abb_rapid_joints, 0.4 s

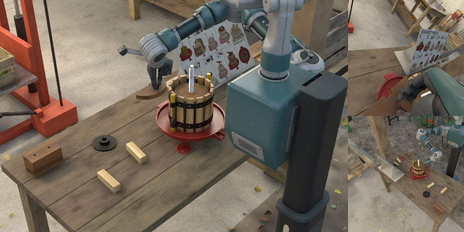R joints 105 19 -108 101 75 -101 135, 538 -35 281, 1 0 -100, 57 -82 0, 12, tips 15 31 124, 24 57 126, 6 59 125, -10 43 56, -22 42 51. Torso joints 697. Base. Camera -572 988 1258, 57 -57 -59, -71 -71 0
MoveAbsJ [104.9,18.7,-107.7,100.9,74.8,-101.4,135.1], vmax, fine, tool0;
g_MoveTo 11.9;
Set_thumb [14.6,31.3,124.2];
Set_index [24.0,57.2,125.7];
Set_middle [5.8,59.3,125.3];
Set_ring [-9.9,43.1,56.0];
Set_little [-21.9,41.8,51.0];
Set_torso [696.7];
Set_base [0.0,0.0,0.0];

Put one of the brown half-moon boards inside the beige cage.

MoveAbsJ [112.0,23.5,-112.2,116.0,82.3,-101.5,148.3], vmax, fine, tool0;
g_MoveTo 0.0;
Set_thumb [15.0,42.8,121.1];
Set_index [22.9,52.1,123.6];
Set_middle [6.3,53.1,123.3];
Set_ring [-10.2,42.6,55.7];
Set_little [-21.4,41.6,51.4];
Set_torso [695.7];
Set_base [0.1,-0.2,0.0];
